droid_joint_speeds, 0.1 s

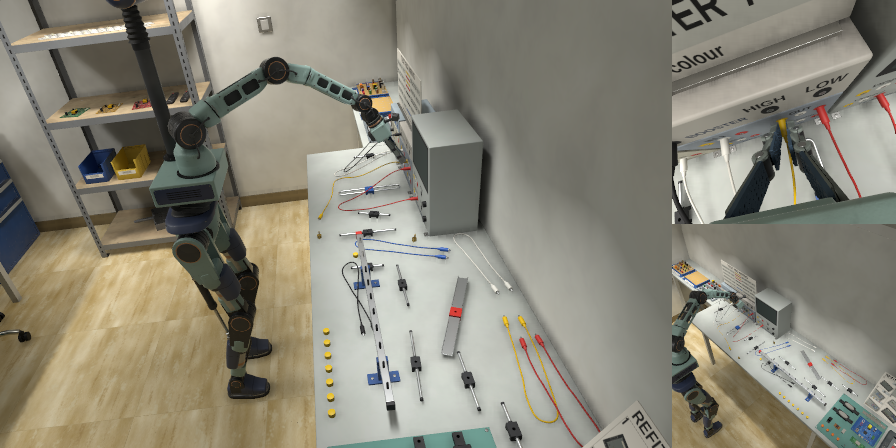R joints -26 65 -15 62 3 26 25, 781 196 124, 50 -2 -86, -6 -100 -1, 11. Torso joints 444. Base. Camera 496 -1566 994, 0 84 -55, 99 -6 -10

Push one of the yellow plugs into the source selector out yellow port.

[0.01, 0.05, 0.00, -0.07, 0.00, 0.03, 0.00, 0.81, 0.000, -0.004, 0.000, 0.00]
